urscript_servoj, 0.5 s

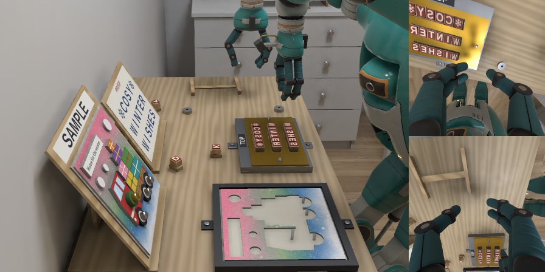R joints 111 84 -69 127 106 -90 -99, 402 -220 952, 1 0 -100, -98 20 -1, 48, tips 0 -39 146, 12 25 147, -12 28 147. L joints 142 41 -95 113 -65 70 5, 366 -29 945, 0 0 -100, 1 -100 0, 33, tips 0 26 145, 12 -24 147, -12 -24 147. Torso joints 398. Base. Camera 759 965 1408, -17 -86 -49, -98 20 -1
servoj([1.9316, 1.4655, -1.2012, 2.2196, 1.8434, -1.5790, -1.7314]) # right
rq_move(158) # right
set_thumb([0.000, -0.039, 0.146]) # right
set_index([0.012, 0.025, 0.147]) # right
set_middle([-0.012, 0.028, 0.147]) # right
servoj([2.4777, 0.7080, -1.6599, 1.9680, -1.1322, 1.2293, 0.0894]) # left
rq_move(189) # left
set_thumb([0.000, 0.026, 0.145]) # left
set_index([0.012, -0.024, 0.147]) # left
set_middle([-0.012, -0.024, 0.147]) # left
set_torso([0.398])
set_base([0.000, 0.000, 0.0000])

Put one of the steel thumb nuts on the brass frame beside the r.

servoj([1.9169, 1.5278, -1.1975, 2.2228, 1.8511, -1.5767, -1.7911]) # right
rq_move(199) # right
set_thumb([0.000, -0.025, 0.146]) # right
set_index([0.012, 0.022, 0.147]) # right
set_middle([-0.012, 0.023, 0.147]) # right
servoj([2.4304, 0.4449, -1.6275, 1.7990, -1.1947, 1.2081, -0.1100]) # left
set_thumb([0.000, 0.026, 0.146]) # left
set_base([0.000, 0.000, -0.0001])
